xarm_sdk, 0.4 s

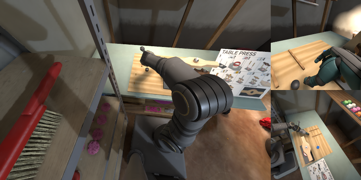R 525 104 937, 50 23 -83, 42 -91 0, 30, tips 12 10 105, 12 69 105, 6 37 62. Base. Camera 7 167 1393, 51 6 -86, 12 -99 0
arm.set_servo_cartesian([524.7, 103.7, 937.1, 179.7, -33.6, 25.2])
arm.set_gripper_position(320)
arm.move_thumb(12.5, 9.8, 104.9)
arm.move_index(12.5, 68.9, 105.0)
arm.move_middle(5.5, 36.5, 62.4)
base.move(0.0, 0.0, 0.0)

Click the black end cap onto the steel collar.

arm.set_servo_cartesian([534.7, 130.6, 855.1, 180.2, -33.7, 25.9])
arm.set_gripper_position(319)
arm.move_thumb(11.8, 9.9, 105.0)
arm.move_index(12.5, 69.5, 105.1)
arm.move_middle(5.6, 36.6, 61.8)
base.move(-0.1, 0.1, 0.0)
